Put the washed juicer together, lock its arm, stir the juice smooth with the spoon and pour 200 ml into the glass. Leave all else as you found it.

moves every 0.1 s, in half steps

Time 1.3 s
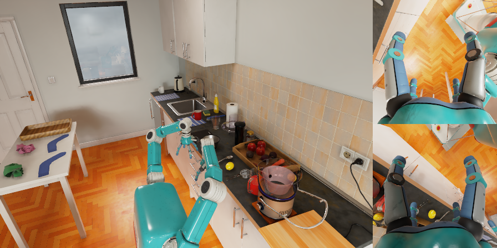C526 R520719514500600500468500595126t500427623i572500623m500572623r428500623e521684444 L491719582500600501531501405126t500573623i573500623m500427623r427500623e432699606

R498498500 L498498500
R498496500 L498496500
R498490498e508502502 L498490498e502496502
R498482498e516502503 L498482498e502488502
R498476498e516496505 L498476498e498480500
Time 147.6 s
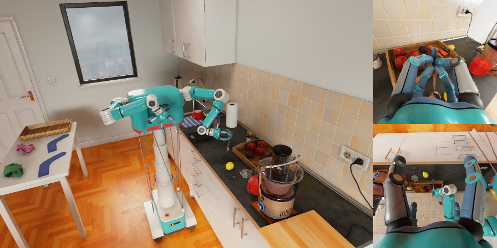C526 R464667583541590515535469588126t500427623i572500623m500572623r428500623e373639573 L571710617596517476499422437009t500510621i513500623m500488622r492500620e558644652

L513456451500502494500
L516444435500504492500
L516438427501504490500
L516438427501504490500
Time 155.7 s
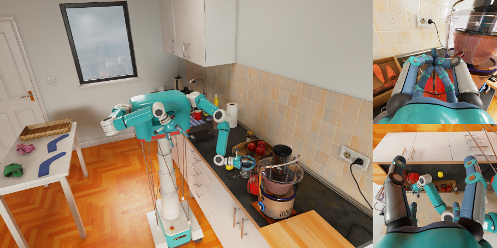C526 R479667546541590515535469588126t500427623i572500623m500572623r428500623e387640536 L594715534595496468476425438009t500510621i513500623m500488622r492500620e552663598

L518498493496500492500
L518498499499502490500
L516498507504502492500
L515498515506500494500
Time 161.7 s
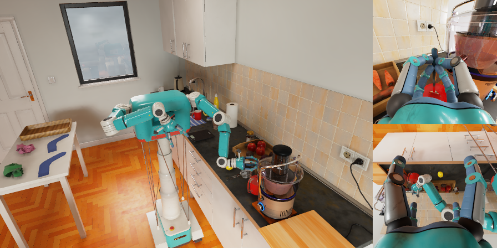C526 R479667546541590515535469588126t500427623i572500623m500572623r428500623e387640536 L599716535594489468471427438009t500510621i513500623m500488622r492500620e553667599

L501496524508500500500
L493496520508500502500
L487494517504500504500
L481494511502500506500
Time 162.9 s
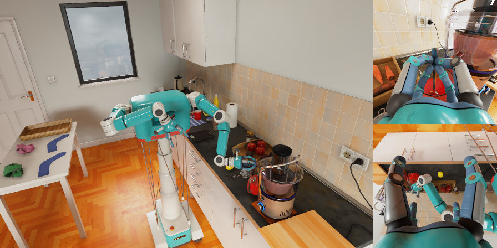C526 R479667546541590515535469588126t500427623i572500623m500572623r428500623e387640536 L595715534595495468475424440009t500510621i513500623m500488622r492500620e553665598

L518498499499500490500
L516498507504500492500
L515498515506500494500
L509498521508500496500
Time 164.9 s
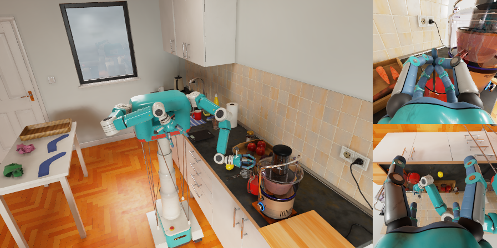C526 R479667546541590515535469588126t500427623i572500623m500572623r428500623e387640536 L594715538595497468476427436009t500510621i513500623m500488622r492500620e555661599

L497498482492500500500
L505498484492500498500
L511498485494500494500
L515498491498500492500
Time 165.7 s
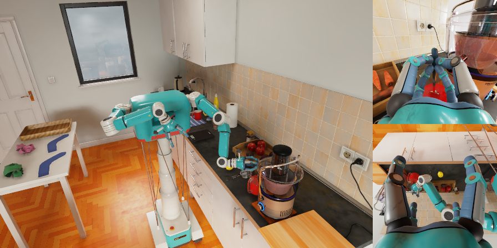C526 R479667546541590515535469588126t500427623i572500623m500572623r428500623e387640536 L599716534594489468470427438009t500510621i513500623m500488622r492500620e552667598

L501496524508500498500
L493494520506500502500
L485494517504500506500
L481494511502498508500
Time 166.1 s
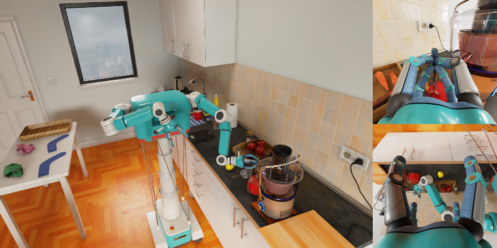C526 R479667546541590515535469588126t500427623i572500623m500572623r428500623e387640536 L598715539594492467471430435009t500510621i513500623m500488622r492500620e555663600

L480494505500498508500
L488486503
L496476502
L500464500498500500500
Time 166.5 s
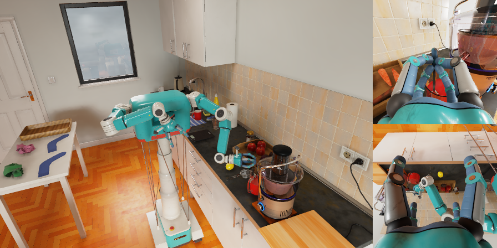C526 R479667546541590515535469588126t500427623i572500623m500572623r428500623e387640536 L595713539595495468474429434009t500510621i513500623m500488622r492500620e556659600

L500456498
L502452498498500498500
L500448498498500498500
L500446500
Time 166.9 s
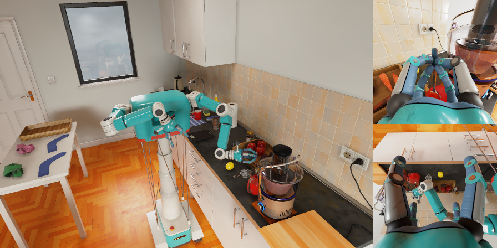C526 R479667546541590515535469588126t500427623i572500623m500572623r428500623e387640536 L595704538595494468474428435009t500510621i513500623m500488622r492500620e558652601

L500442500498500500500
L500440500
L500438502e502452506
L500438502e505454510
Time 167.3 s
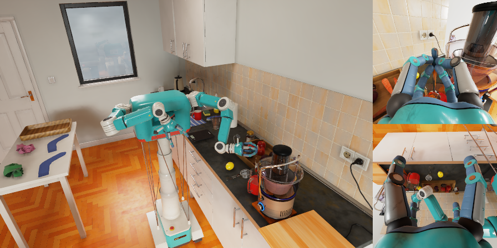C526 R479667546541590515535469588126t500427623i572500623m500572623r428500623e387639536 L596691538595494468474428436009t500510621i513500623m500488622r492500620e560642603

L498440502e505458512
L500452504
L500466502
L500480502
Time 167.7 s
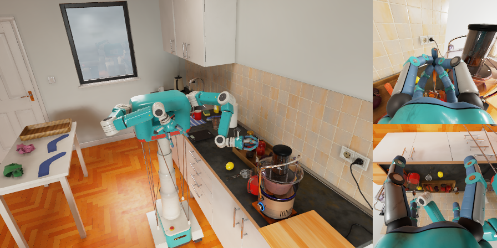C526 R479667546541590515535469588126t500427623i572500623m500572623r428500623e387640536 L596681538595494468474428436009t500510621i513500623m500488622r492500620e561635605

hold
hold
hold
L496500506502504504500
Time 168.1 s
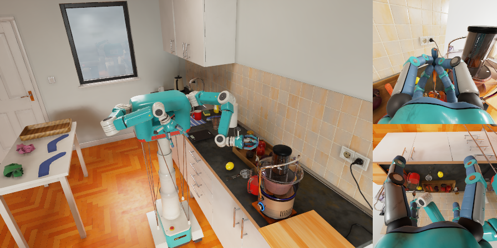C526 R479667546541590515535469588126t500427623i572500623m500572623r428500623e387640536 L596681538595494468474428436009t500510621i513500623m500488622r492500620e561634605

L493504512507510512500
L489508519511516519500
L489512523515518523500
L487514523518520525500
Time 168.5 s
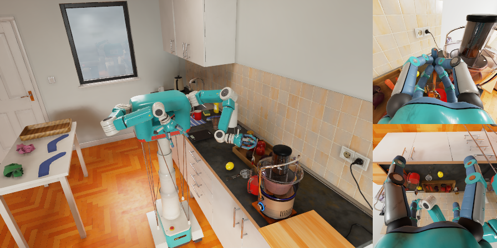C526 R479667546541590515535469588126t500427623i572500623m500572623r428500623e387640536 L594683541591509459476430433009t500510621i513500623m500488622r492500620e565629611

L487514523518520527500
L487512523516520527500
L489514523516520527500
L489514523518520527500
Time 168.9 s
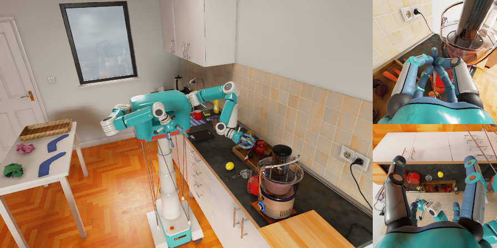C526 R479667546541590515535469588126t500427623i572500623m500572623r428500623e387640536 L590688546579533448480435427009t500510621i513500623m500488622r492500620e572623623

L489514525518520527500
L487514523518520525500
L487516523520518525500e523496551
L489514523522518525500
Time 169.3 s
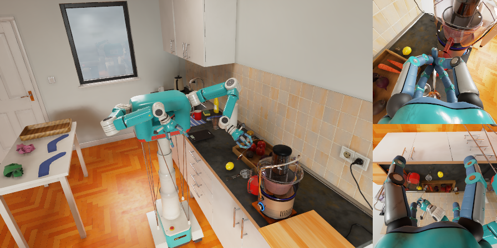C526 R479667546541590515535469588126t500427623i572500623m500572623r428500623e387640536 L587693551562555444481442421009t500510621i513500623m500488622r492500620e577621634

L489514523523520523500e517498543
L487514523523520521500e512502533
L487516523525520521500e508498528
L487514521527520518500
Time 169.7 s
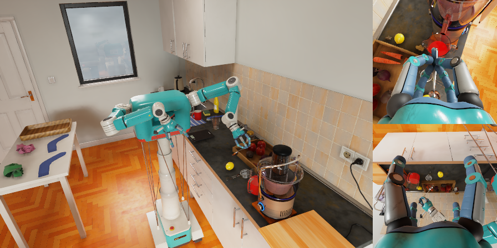C526 R479667547541590515535469588126t500427623i572500623m500572623r428500623e387640536 L584697555543574448477453415009t500510621i513500623m500488622r492500620e579620642

L487514521527520516500
L487516521527520516500e505504510
L485516521527520518500e506510506
L485516523527520518500
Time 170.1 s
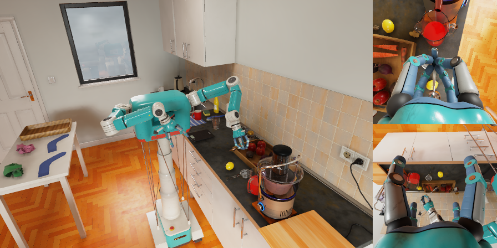C526 R479667546541590515535469588126t500427623i572500623m500572623r428500623e387639536 L581702560526588459469468411009t500510621i513500623m500488622r492500620e580621643

L485516521527522516500
L483520523527524514500
L481522525527524512500
L482522527525526511500
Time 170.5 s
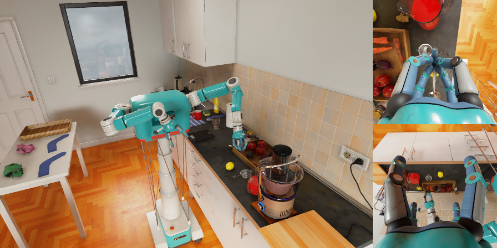C526 R479667546541590515535469588126t500427623i572500623m500572623r428500623e387639536 L577706565510596475457482412009t500510621i513500623m500488622r492500620e580622642

L480524529523530509500
L478526533520532507500
L478530535520532503500
L476530534516534501500
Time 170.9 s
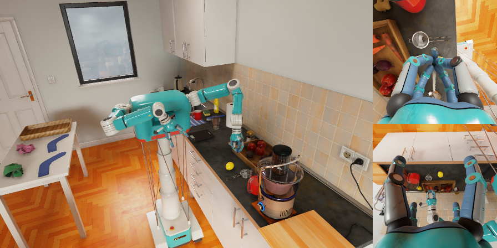C526 R479667546541590515535469588126t500427623i572500623m500572623r428500623e387639536 L573713572502599490438493422009t500510621i513500623m500488622r492500620e581625640

L474530536514534501500
L476530537512536501500e500506494
L476532537510536499500
L474534538508536500500
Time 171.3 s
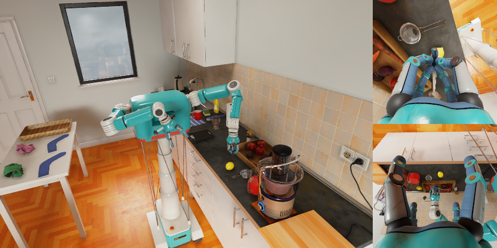C526 R479667546541590515535469588126t500427623i572500623m500572623r428500623e387639536 L567720580500600499419499441009t500510621i513500623m500488622r492500620e581627638

L474534540506536500500
L476534539502536500500
L476534539500536500500
L474534540500538500500
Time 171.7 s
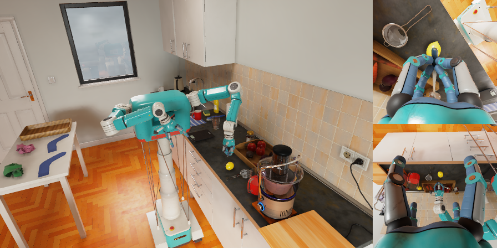C526 R479667546541590515535469588126t500427623i572500623m500572623r428500623e387639536 L562729588500600501406501466009t500510621i513500623m500488622r492500620e582630639

L474532540502538500500
L476532539502536500500e502508498
L476534539500536498500
L474534540500536500500e506526502
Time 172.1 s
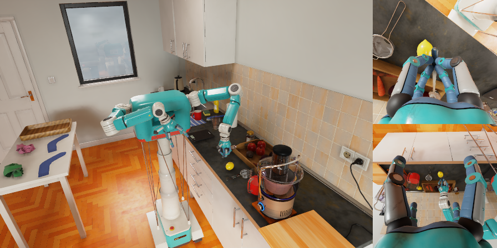C526 R479667546541590515535469588126t500427623i572500623m500572623r428500623e387640536 L556737596501600502400501494009t500510621i513500623m500488622r492500620e582632639

L474534540500538500500e508532506
L476534539500538500500e506526502
L474532538500536500500
L478526529500528500500
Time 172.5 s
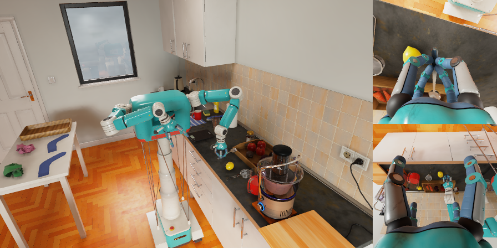C526 R479667547541590515535469588126t500427623i572500623m500572623r428500623e387639536 L551744605501600501403501523009t500510621i513500623m500488622r492500620e584638639

L485518521500520500500
L493506512500510500500
hold
hold
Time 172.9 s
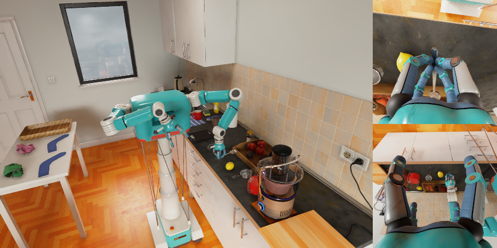C526 R479667546541590515535469588126t500427623i572500623m500572623r428500623e387639536 L549747607501600501405501532009t500510621i513500623m500488622r492500620e584640639

hold
L500516502500500498500
L500534502
L498548500
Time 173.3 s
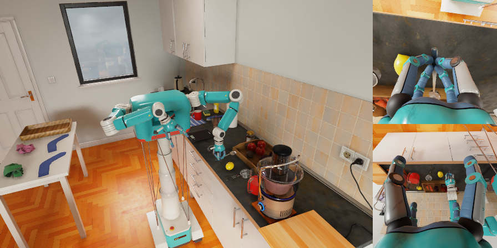C526 R479667547541590515535469588126t500427623i572500623m500572623r428500623e387639536 L549751607502600501405501532009t500510621i513500623m500488622r492500620e584643637

L498554500
L498544502
L500526502
hold
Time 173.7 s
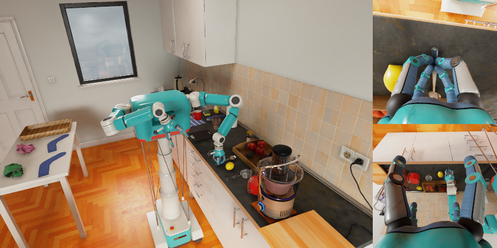C526 R479667546541590515535469588126t500427623i572500623m500572623r428500623e387639536 L549761607502600501405501532009t500510621i513500623m500488622r492500620e583651634

L498500502
hold
hold
hold
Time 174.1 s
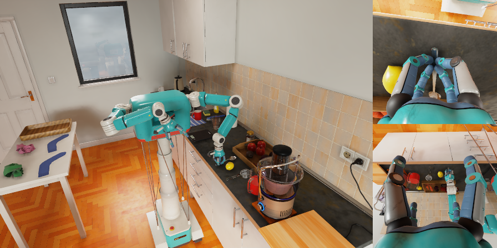C526 R479667546541590515535469588126t500427623i572500623m500572623r428500623e387639536 L549761607502600501405501532009t500510621i513500623m500488622r492500620e583651634

L500498502
L500500500
L500504500
L498506502
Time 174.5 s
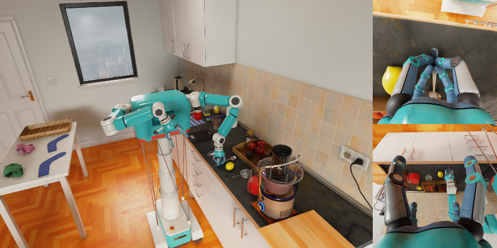C526 R479667546541590515535469588126t500427623i572500623m500572623r428500623e387639536 L549762607502600501405501532009t500510621i513500623m500488622r492500620e583652633

L498506502
L500506500
L500506500
L500498502
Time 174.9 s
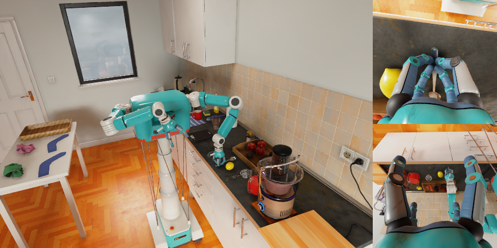C526 R478667547541590515535469588126t500427623i572500623m500572623r428500623e387639536 L548763607502600501405501532009t500510621i513500623m500488621r492500620e583653633

hold
L500498500
hold
hold
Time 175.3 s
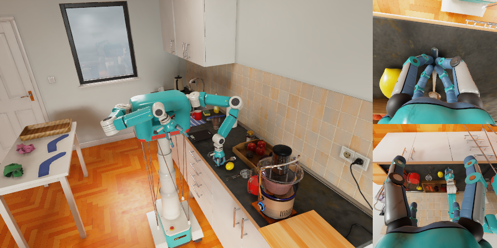C526 R479667546541590515535469588126t500427623i572500623m500572623r428500623e387639536 L548763607502600501405501532009t500510621i513500623m500488621r492500620e583653633

hold
Lt500490494i481500488m500517490r513500492
Lt500498498i490500494m500507496r504500498
Lt500508501i503500499m500495500r491500502
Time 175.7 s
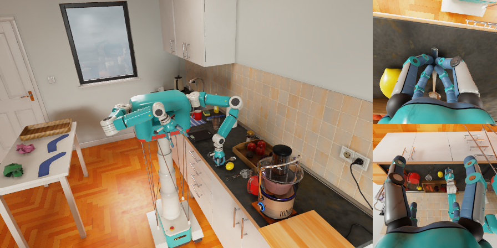C526 R479667546541590515535469588126t500427623i572500623m500572623r428500623e387639536 L548763607502600501405501532009t500511621i513500623m500488621r492500620e583653633

Lt500512502i509500501m500489502r486500504
Lt500513502i511500501m500488502r484500504
Lt500507501i508500501r490500502
Lm500497501r496500501
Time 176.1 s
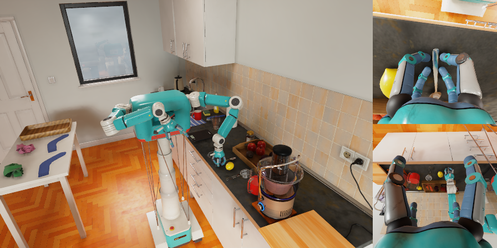C526 R479667546541590515535469588126t500427623i572500623m500572623r428500623e387639536 L548763607502600501405501532032t500523623i522500623m500478623r478500623e583653633

L500498500
L500490500r501500500
L500474500
L500454502t500499500
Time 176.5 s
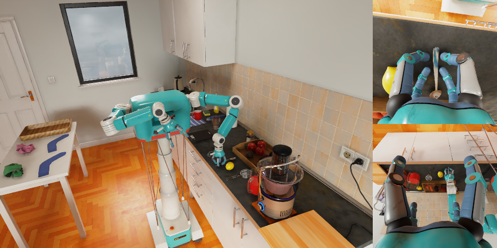C526 R479667546541590515535469588126t500427623i572500623m500572623r428500623e387639536 L549761607502600501405501532033t500524623i523500623m500477624r477500624e583651634

L500432502502498502500
L500428502
L500442502
L500462502
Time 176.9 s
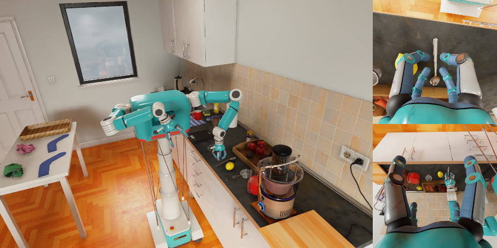C526 R479667547541590515535469588126t500427623i572500623m500572623r428500623e387639536 L549747607501600502405500531032t500523623i523500623m500477624r477500624e584641639

hold
L498494500
hold
hold
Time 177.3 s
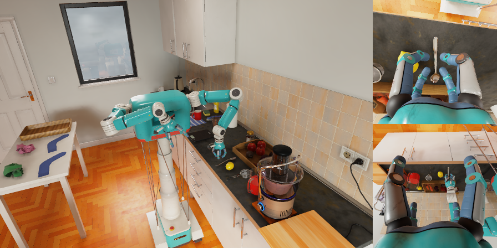C526 R479667546541590515535469588126t500427623i572500623m500572623r428500623e387639536 L549745607501600502405500531032t500523623i523500623m500477624r477500624e584640640

L510482495498502500500t500508500i507500500m500493499r492500499e498482504
L523462489498504500500t500516500i516500500m500484499r484500499
L539440482496506498500t500523500i523500500m500477500r477500500
L549424477494508498500t500525500i527500500m500473500r473500500
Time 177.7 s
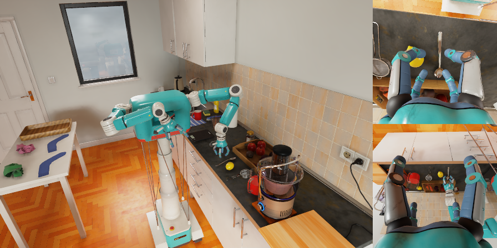C526 R479667546541590515535469588126t500427623i572500623m500572623r428500623e387639536 L553738604502600500406501534060t500538623i536500623m500464623r464500623e584634645

L552416473494508498500t500526500i528500500m500472500r472500500
L552416473494508498500t500523500i526500500m500474500r474500500
L552416471494508498500t500514500m500483499
L552416471494508498500t500509499r491500499
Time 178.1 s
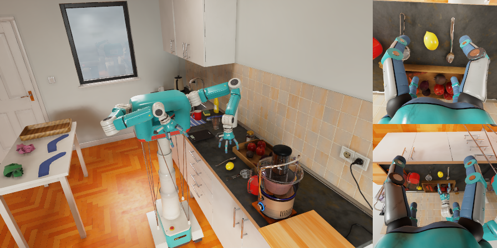C526 R479667546541590515535469588126t500427623i572500623m500572623r428500623e387639536 L565720598503600495408504539120t500567624i568500624m500433624r433500624e584627657

L552416473494508498500
L551420475494506498500e493480524
L539436480496506498500t500499500m500499500
L525454484498504500500t500499500
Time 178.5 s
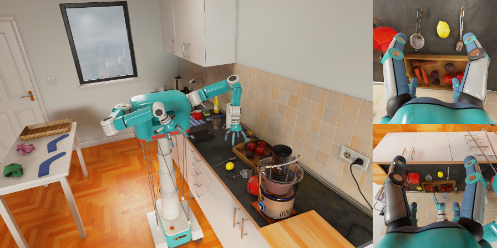C526 R479667547541590515535469588126t500427623i572500623m500572623r428500623e387639536 L576704592504600491410507544126t500570623i570500623m500431623r430500623e583623662

L514476493498502500500
hold
L500496502
hold
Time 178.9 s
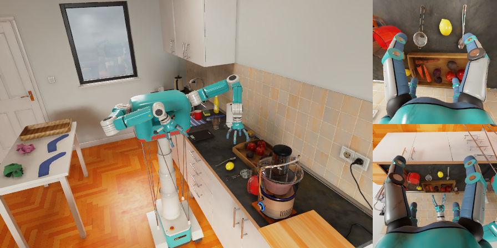C526 R479667547541590515535469588126t500427623i572500623m500572623r428500623e387639536 L578701591503599490411508545126t500570623i570500623m500430623r430500623e583622663

B501500500
B508500500
B521500501
B535500502
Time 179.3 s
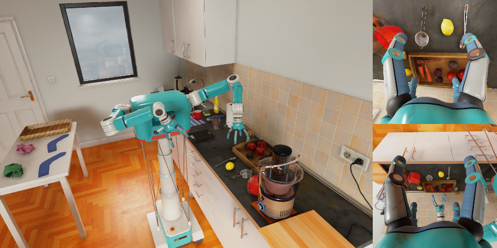C526 R480667544541590515535470589126t500427623i572500623m500572623r428500623e389639532 L579701588504599489411508544126t500570623i570500623m500430623r430500623e585622659

B546500503
B553500504
B556501505
B555501505
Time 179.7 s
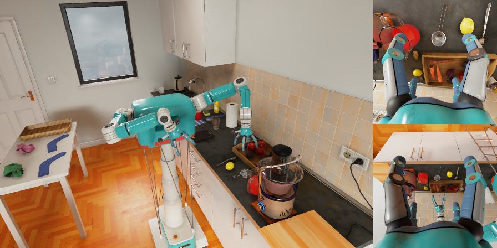C526 R489668521541590516534469589126t500427623i572500623m500572623r428500623e397639510 L588701567504599490410508544126t500570623i570500623m500430623r430500623e592622639

B548501501
B538501499
B525501499
B511501498
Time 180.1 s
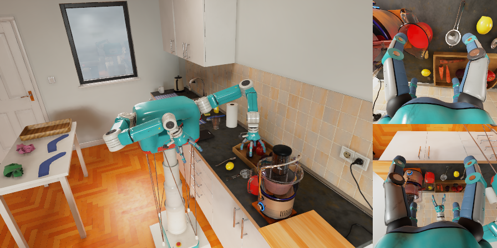C526 R496668506540590516533469589126t500427623i572500623m500572623r428500623e404639494 L595702552504599491410507543126t500570623i570500623m500430623r430500623e598622626

hold
hold
hold
hold
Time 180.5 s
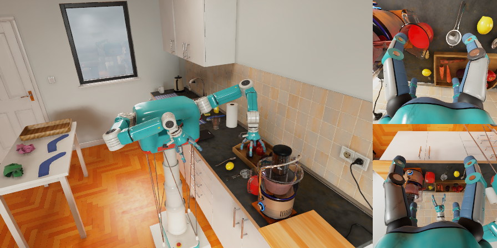C526 R496667506541590516533469589126t500427623i572500623m500572623r428500623e405639494 L594701552504599490410508543126t500570623i570500623m500430623r430500623e598622624

hold
hold
hold
hold
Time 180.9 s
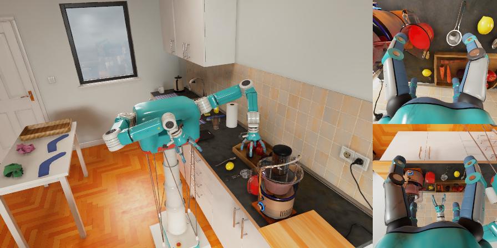C526 R496667506541590516534469589126t500427623i572500623m500572623r428500623e404639494 L594701552504599490410508543126t500570623i570500623m500430623r430500623e598622624

hold
L501510490
L503524480
L506540466
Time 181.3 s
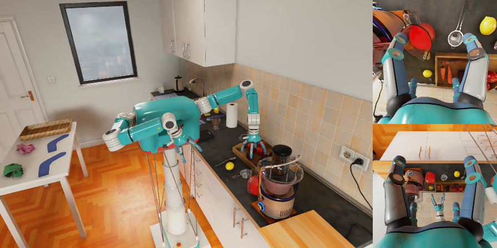C526 R496667506541590516534469589126t500427623i572500623m500572623r428500623e404639494 L595704550504599490410508543126t500570623i570500623m500430623r430500623e599623621

L509552453
L509560447
L509558449
L506544462
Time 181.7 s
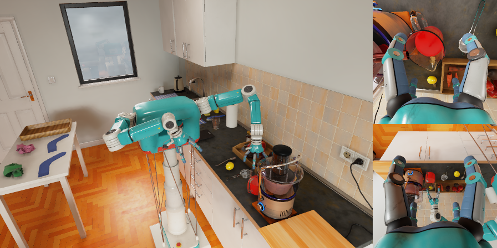C526 R496667506541590516534469589126t500427623i572500623m500572623r428500623e404639494 L597717539504600491410507543126t500570623i570500623m500430623r430500623e598628606

L504528474
L501512488
hold
hold
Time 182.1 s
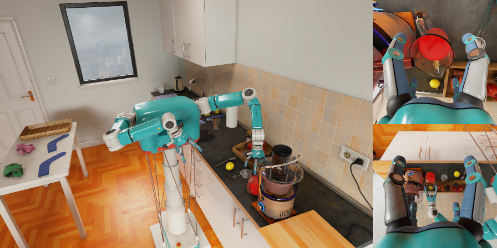C526 R496667506541590516534469589126t500427623i572500623m500572623r428500623e404639494 L598721535504599490410507543126t500570623i570500623m500430623r430500623e598630601

hold
hold
L504508498
L506520494e497508482
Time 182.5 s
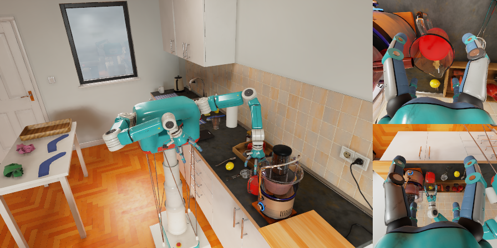C526 R496667506541590516534469589126t500427623i572500623m500572623r428500623e404639494 L598722535504599490410508543126t500570623i570500623m500430623r430500623e598631601

L504536492500498500500
L503546490
L504540494
L502528498
